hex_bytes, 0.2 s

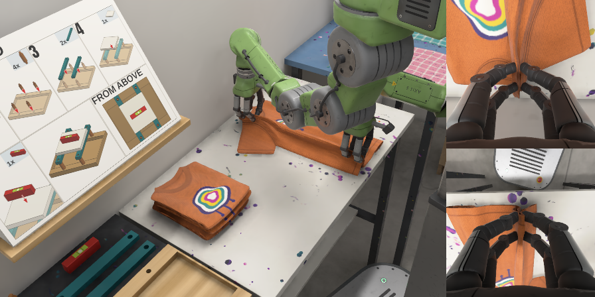R 295 886 1022, -1 100 0, -61 -1 -79, 0, tips 18 -7 147, 18 8 147, -18 7 146, -18 -10 146. L 11 886 1242, 0 100 0, -61 0 -79, 1, tips 19 5 147, 18 -12 147, -18 -10 147, -18 8 147. Base. Camera 1735, -5 63 77, 100 8 0

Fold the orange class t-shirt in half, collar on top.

80576776F7FB7F17FFFFF80080080080080080080080080080080080080876376F8047E7800FFF800800800800800800800800800800800800800800800
